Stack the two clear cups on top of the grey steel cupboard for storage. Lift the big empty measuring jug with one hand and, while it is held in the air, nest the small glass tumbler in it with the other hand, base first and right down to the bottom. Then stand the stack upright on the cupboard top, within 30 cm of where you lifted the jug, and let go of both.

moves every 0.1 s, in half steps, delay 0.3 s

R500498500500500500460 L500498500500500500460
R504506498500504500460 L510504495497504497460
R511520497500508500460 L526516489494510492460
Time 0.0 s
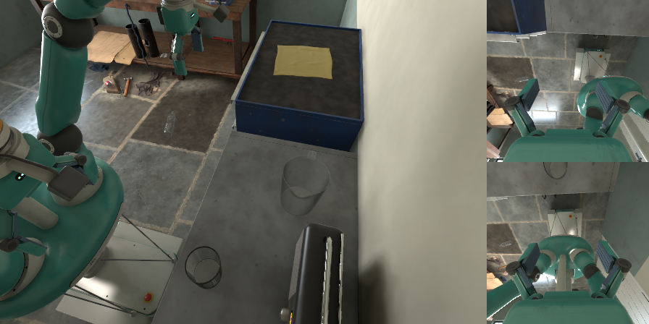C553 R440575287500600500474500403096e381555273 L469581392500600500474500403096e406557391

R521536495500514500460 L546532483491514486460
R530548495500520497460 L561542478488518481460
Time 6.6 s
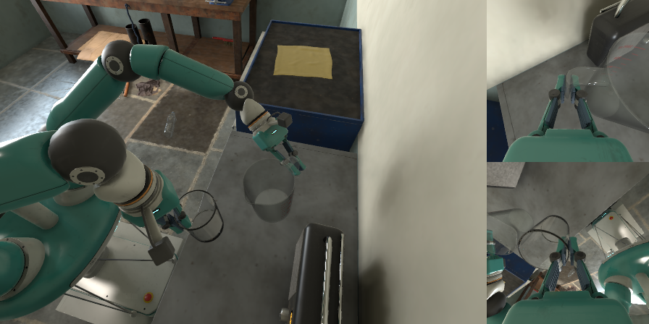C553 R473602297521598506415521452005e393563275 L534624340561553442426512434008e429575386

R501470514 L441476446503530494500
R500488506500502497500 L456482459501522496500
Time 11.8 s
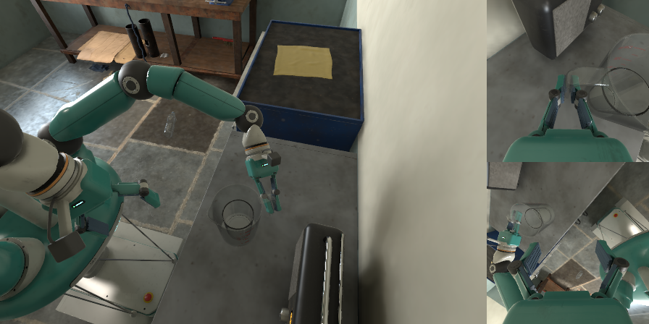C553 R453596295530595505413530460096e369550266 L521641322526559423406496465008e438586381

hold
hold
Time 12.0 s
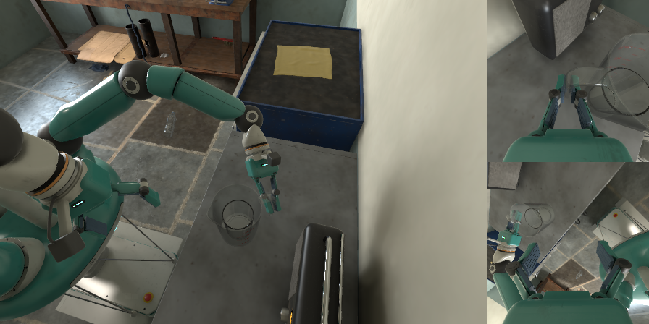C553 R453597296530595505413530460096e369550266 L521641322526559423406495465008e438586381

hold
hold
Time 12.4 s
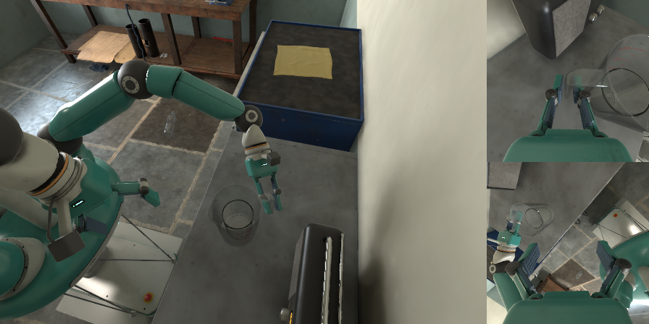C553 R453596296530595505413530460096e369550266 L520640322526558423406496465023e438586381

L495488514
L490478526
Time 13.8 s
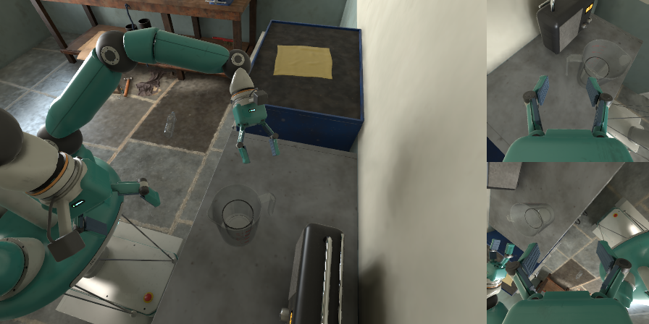C553 R453596296530595505413530460096e369550266 L513616345526559423406495465074e426574392

hold
hold
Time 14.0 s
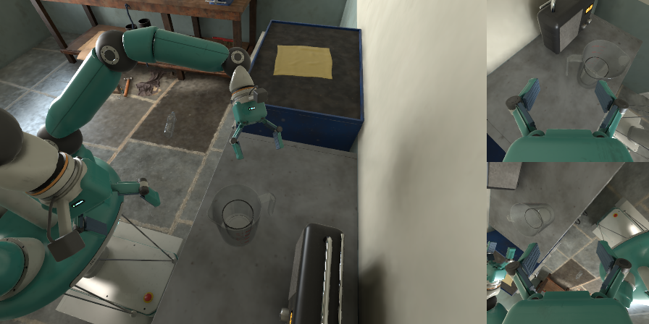C553 R453596296530595505413530460096e369550266 L513615346526559423406495465096e426573392

hold
hold
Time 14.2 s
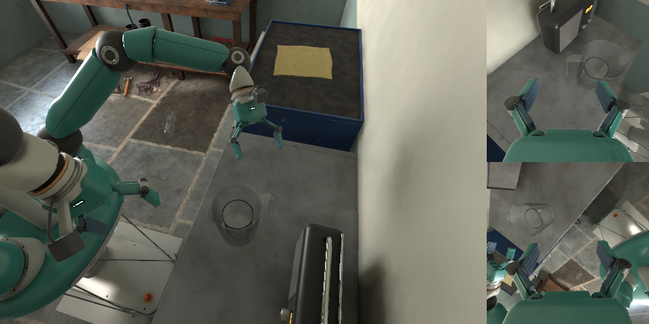C553 R453596296530595505413530460096e369550266 L513615345525559423406495465096e426573392

hold
hold
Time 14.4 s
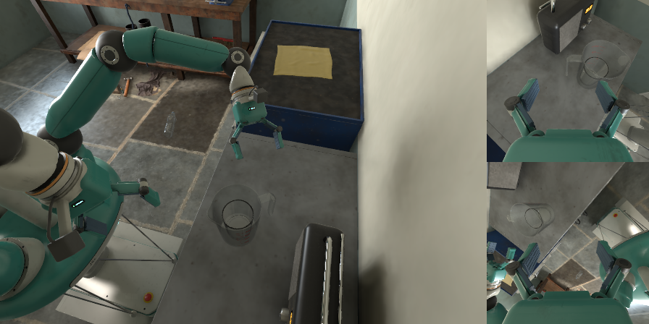C553 R453596296530595505413530460096e369550266 L513615345525559423406495465096e426573392

hold
hold
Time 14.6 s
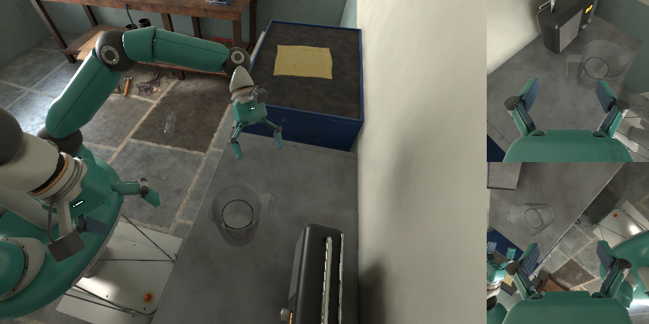C553 R453596296530595505413530460096e369550266 L513615345525559423406495465096e426573392

hold
hold
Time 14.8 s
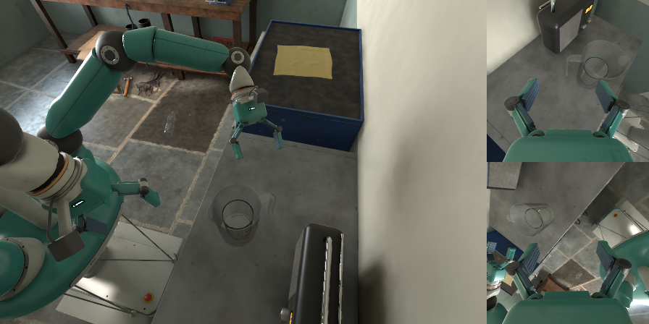C553 R453596296530595505413530460096e369550266 L513615345525559423406495465096e426573392

done
